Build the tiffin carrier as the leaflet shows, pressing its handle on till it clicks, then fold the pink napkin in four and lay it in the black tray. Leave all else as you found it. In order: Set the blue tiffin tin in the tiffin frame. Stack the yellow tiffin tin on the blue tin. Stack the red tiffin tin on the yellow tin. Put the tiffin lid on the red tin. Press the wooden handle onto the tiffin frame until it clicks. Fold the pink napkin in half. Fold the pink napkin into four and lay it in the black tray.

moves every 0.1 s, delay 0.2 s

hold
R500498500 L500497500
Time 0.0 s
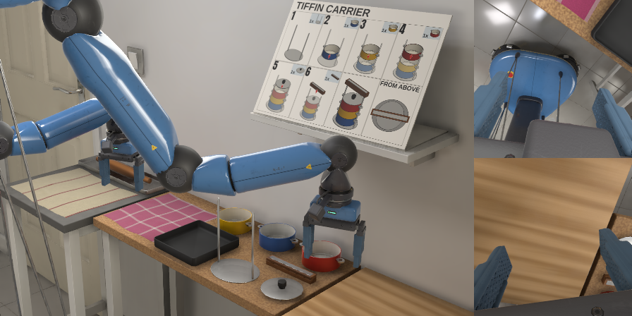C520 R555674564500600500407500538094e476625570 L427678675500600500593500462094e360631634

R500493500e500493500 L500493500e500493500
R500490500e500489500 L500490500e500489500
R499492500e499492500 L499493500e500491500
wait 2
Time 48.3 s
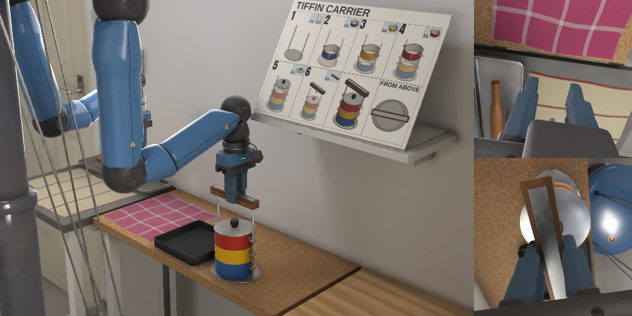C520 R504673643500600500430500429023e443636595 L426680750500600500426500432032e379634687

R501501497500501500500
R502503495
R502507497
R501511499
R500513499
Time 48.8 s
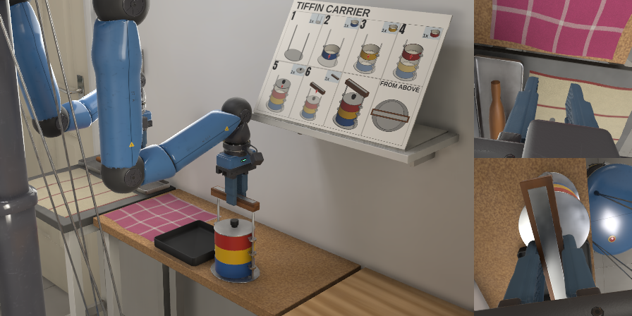C520 R505675641500600500429500429023e443636595 L426680750500600500426500432032e379634687

R500512499
R500511500
R500514500
R499514500
hold
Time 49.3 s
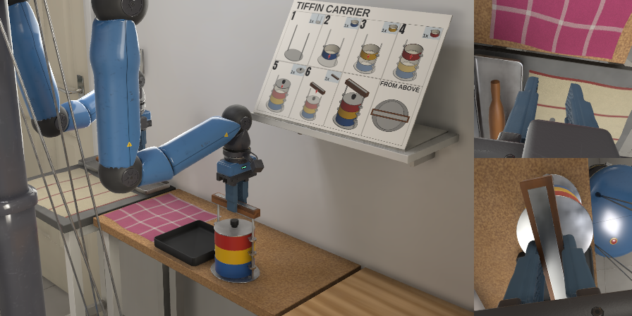C520 R505679641501600500429501429023e442636595 L426680750500600500426500432032e379634687

hold
R499509500
R499503500
R499498500
R499494500
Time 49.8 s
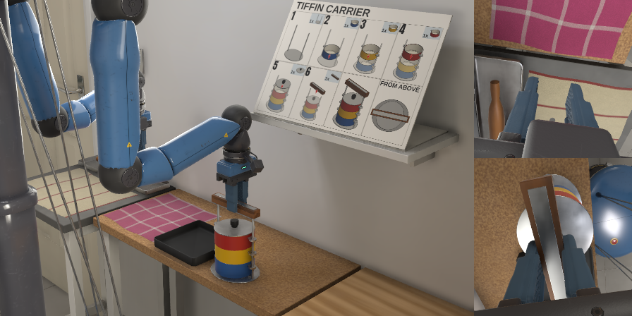C520 R505679641501600500429501429023e442636595 L426680750500600500426500432032e379634687

R499493500
hold
hold
hold
hold
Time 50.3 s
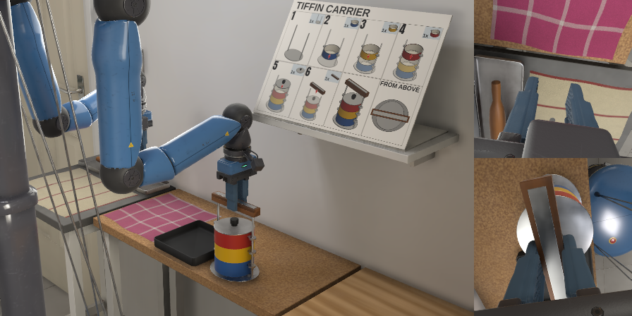C520 R505678641500600500429500429023e442636595 L426680751500600500426500432032e379634687

R500501500
R500504500500500500519
hold
hold
hold
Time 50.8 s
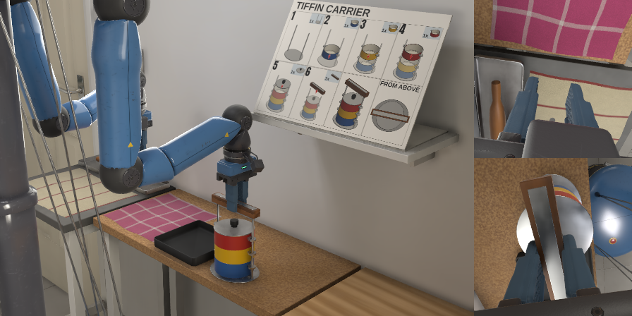C520 R505679641500600500429500429023e442636594 L426680750500600500426500432032e379634687

hold
hold
hold
hold
R499500500
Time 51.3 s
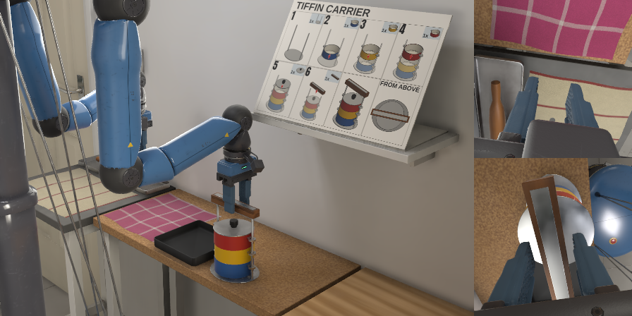C520 R505679641500600500429500429042e442636594 L426680750500600500426500432032e379634687

hold
R500497500
R500490500
R500485501500500500490
R498483503
R494485510502500499500
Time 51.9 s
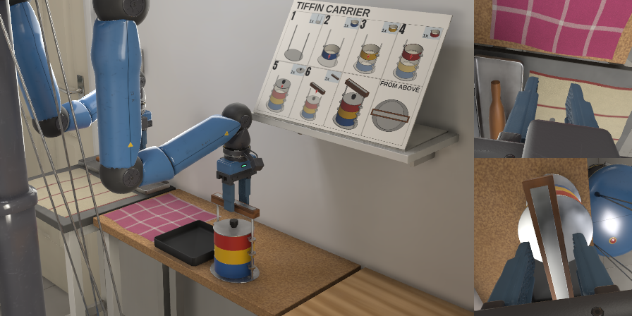C520 R505677641500600500429500429042e442636595 L426680750500600500426500432032e379634687

R489488521504501496500
R483491532505501495500
R478493541506501494500
R476494545506501495500
R475495546
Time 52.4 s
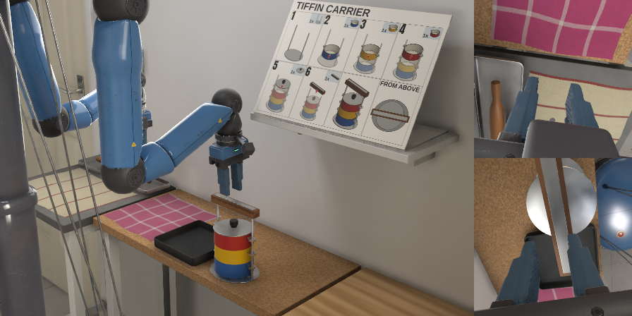C520 R501670648504600504429506430032e443636594 L426680750500600500426500432032e379634687

R475498546
R476501547500501501500
R476504546499501502500
R475507545498501503500
R474512543498501504500
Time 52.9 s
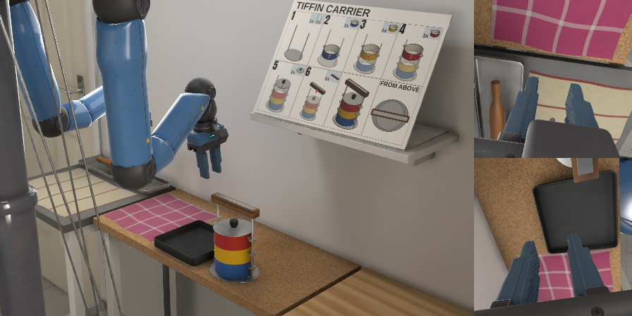C520 R488668673510599509429514431032e448636602 L426680750500600500426500432032e379634687

R473517541498501504500
R474519538497500504500
R475520534496500505500
R479517528497500504500
R486511519498500503500
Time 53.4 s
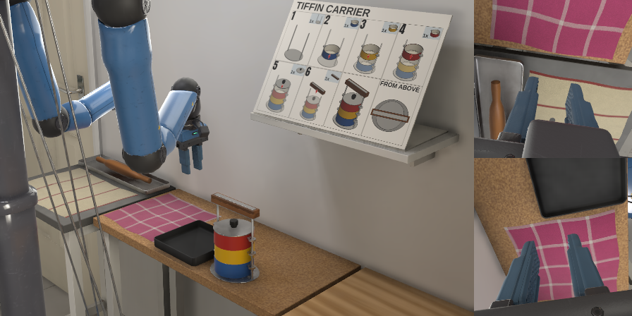C520 R472675699504600504427506432032e452633621 L426680750500600500426500432032e379634687

R493506509
hold
R500500500
hold
hold
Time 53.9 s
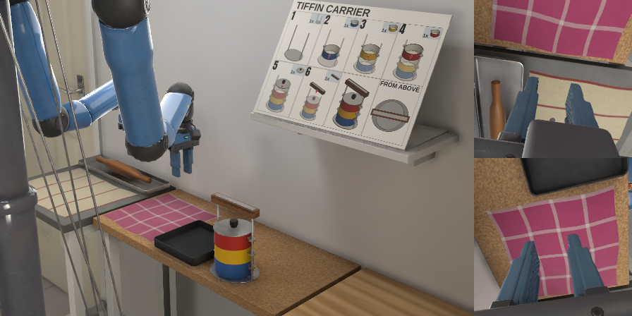C520 R465681708500600500426500432032e452630629 L426680751500600500426500432032e379634687

R500502500 L500502500
R500508500e500509500 L500509500e500509500
R500517500e500518500 L500517500e500518500
R500522500e500522500 L500522500e500522500
R500524500e500521500 L500523500e500521500
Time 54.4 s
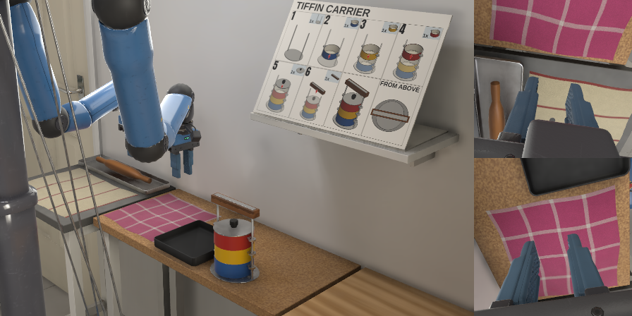C520 R465683708500600500427500432032e452632629 L426682750500600500426500432032e379635687

R500522500e500520500 L500522500e500520500
R500516500e500520500 L500517500e500520500
R500508500e500514500 L500508500e500514501
hold
hold
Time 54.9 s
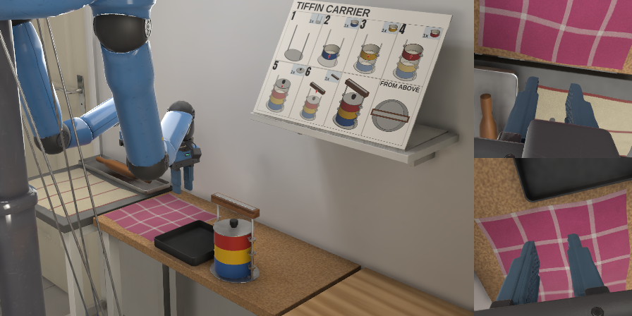C520 R465694708500600500427500432032e452643629 L426693750500600500426500432032e379647687

hold
hold
R498506500500500500514 L500507498500500500514
R497514501 L501515496
R496526502 L502527494
